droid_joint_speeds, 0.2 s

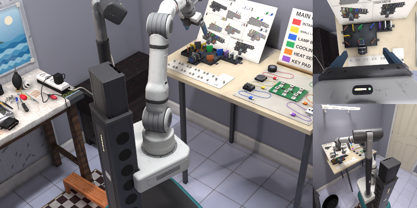R joints -39 11 90 -12 58 29, 522 321 998, 40 10 -91, 25 -97 0, 110. Torso joints 273. Base. Camera -692 -1308 1968, 41 71 -57, 84 -54 -7

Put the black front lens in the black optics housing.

done
